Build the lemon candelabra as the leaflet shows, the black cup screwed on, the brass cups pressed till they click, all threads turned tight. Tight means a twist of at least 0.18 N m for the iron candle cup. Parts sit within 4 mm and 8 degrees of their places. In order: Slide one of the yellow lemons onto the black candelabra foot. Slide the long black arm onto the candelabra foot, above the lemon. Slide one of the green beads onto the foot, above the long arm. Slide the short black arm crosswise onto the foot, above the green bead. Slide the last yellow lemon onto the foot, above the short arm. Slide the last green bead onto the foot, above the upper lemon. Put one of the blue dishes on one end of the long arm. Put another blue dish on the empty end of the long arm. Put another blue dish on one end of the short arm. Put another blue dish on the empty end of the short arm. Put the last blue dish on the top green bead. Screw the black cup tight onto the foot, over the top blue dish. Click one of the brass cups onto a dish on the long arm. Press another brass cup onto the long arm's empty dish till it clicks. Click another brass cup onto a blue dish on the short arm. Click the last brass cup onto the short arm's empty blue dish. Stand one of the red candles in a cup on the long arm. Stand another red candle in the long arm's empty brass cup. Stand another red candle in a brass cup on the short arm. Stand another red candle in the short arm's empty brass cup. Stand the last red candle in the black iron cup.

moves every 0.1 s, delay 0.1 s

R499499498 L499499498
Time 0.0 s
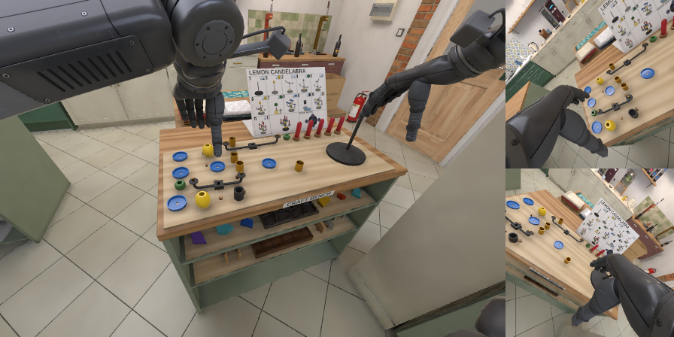C540 R575542345500600500465500594096t515488623i521606624m504606625r487607622l472604602e624545281 L480549336500600500535500406096t515512623i521394624m504394625r487393622l472396602e421519274 E479532

hold
Li501500500r500511501l500502501
R500498499 Li502500500m501500500r500542494l502524507
Lm502500500r502564467l506554496
Li502500500r503553447l507562468
Lr502525453l504539454
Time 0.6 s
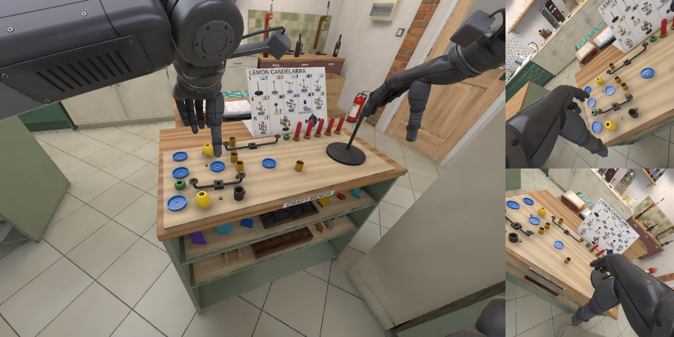C540 R575542345500600500465500594096t515488623i521606624m504606625r487607622l472604602e624545281 L480549336500600500535500406096t515512623i523394624m505394625r488448604l476435606e421519274 E479532

Ll502513465
Ll501500485
Lr500499497l501500497
Lr500500498l501500498
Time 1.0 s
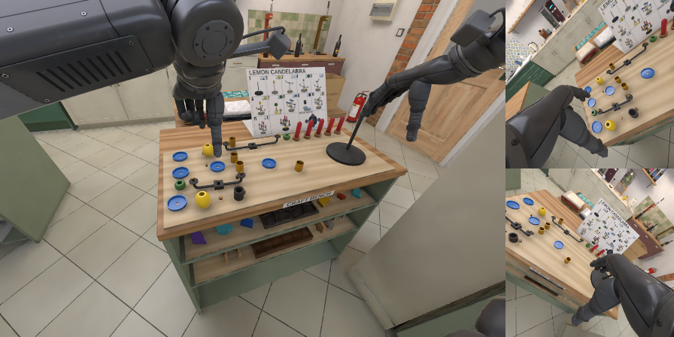C540 R575542345500600500465500594096t515488623i521606624m504606625r487607622l472604602e624545281 L480549336500600500535500406096t515512623i524395624m506394625r490460568l479461564e421519274 E479532

Ri501500500r500489501l500498501 Ll500500498
Ri502500500m501500500r500458494l502476507
Rm502500500r502436467l506446496 Ll500500498
Rm502500500r503448447l507438468
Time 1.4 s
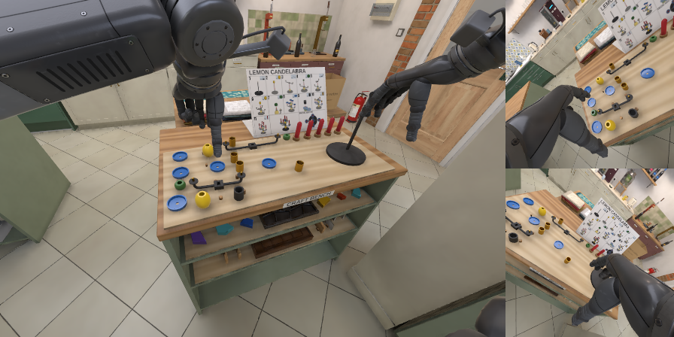C540 R575542345500600500465500594096t515488623i522605624m504606625r487579621l473591608e624545281 L480549336500600500535500406096t515512623i524395624m506394625r490460566l479461561e421519274 E479532

Ri501500500r502476454l504461454
Rr501496475l502487462
Rr500500493l500501483
hold
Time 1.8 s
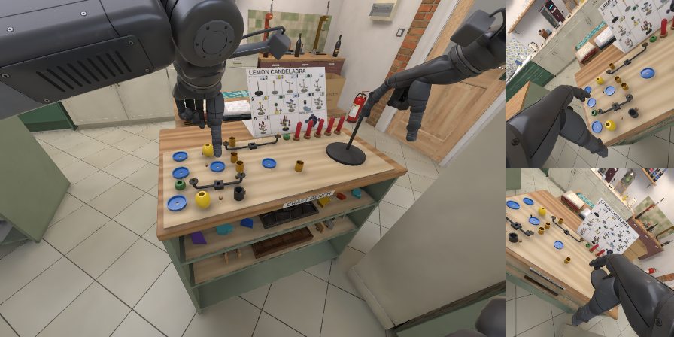C540 R575542345500600500465500594096t515488623i524605624m506606625r490540568l478539562e624545281 L480549336500600500535500406096t515512623i524395624m506394625r490460566l479461560e421519274 E479532

R499499499r500500498 L500499499
R499500499l501500499
Re502498497 L499500499e501498500
Re503495494 Le500495499
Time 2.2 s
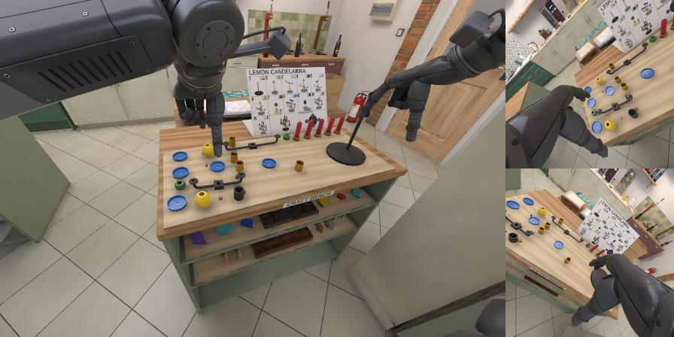C540 R575543346500600500465500594096t515488623i524605624m506606625r490540566l479539560e624545281 L480549336500600500535500406096t515512623i524395624m506394625r490460566l479461560e421520274 E479532

Re504493493 Le500493498
Re504493492 Le501494499
Re504491492 Le501493499
Re505489491 Le501491498
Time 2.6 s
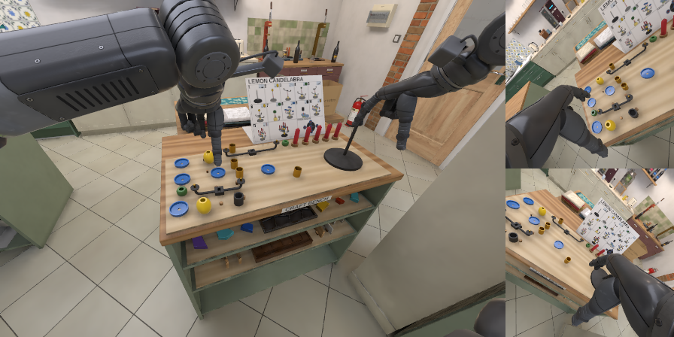C538 R574548349500600500465500594096t515488623i524605624m506606625r490540566l479539560e624548282 L479555339500600500535500406096t515512623i524395624m506394625r490460566l479461560e420523277 E479532

R499500499e505488490 L500500499e501490498
Re505487489 Le501489498
Re505486489 Le501488498
Re505485488 Le501488497
